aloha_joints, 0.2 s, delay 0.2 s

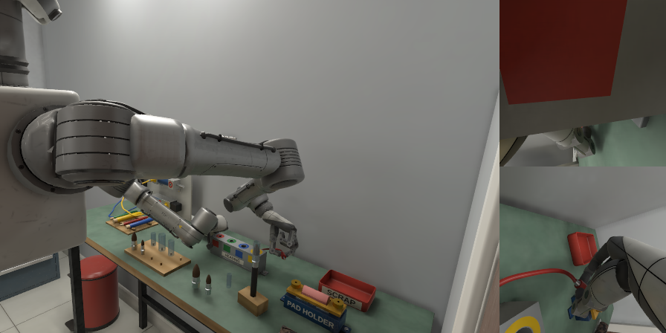R joints 78 30 -104 78 69 -101 116, 666 -237 84, -39 -32 -86, 55 -83 5, 2, tips 18 37 122, 19 63 124, 7 49 67, -11 47 60. L joints 55 22 -90 69 2 -80 59, 736 155 7, 23 72 -65, -97 25 -5, 14, tips 16 -30 122, 18 -72 124, 7 -47 80, -11 -43 71. Torso joints 809. Base. Camera -106 -650 567, 79 58 -22, 60 -79 6
[0.958, 0.382, -1.563, 1.205, 0.042, -1.389, 1.025, 0.13, 0.016, -0.030, 0.122, 0.018, -0.072, 0.124, 0.007, -0.047, 0.080, -0.011, -0.043, 0.071, 1.370, 0.520, -1.808, 1.361, 1.206, -1.766, 2.026, 0.02, 0.018, 0.037, 0.122, 0.019, 0.063, 0.124, 0.007, 0.049, 0.067, -0.011, 0.047, 0.060, 0.809, 0.000, 0.000, 0.000]

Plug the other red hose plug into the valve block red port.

[0.958, 0.382, -1.564, 1.203, 0.042, -1.384, 1.026, 0.06, 0.017, -0.034, 0.122, 0.019, -0.065, 0.124, 0.006, -0.047, 0.080, -0.011, -0.043, 0.071, 1.370, 0.519, -1.807, 1.359, 1.206, -1.766, 2.025, 0.00, 0.018, 0.048, 0.118, 0.022, 0.050, 0.117, 0.007, 0.049, 0.067, -0.011, 0.047, 0.060, 0.809, 0.000, 0.000, 0.000]
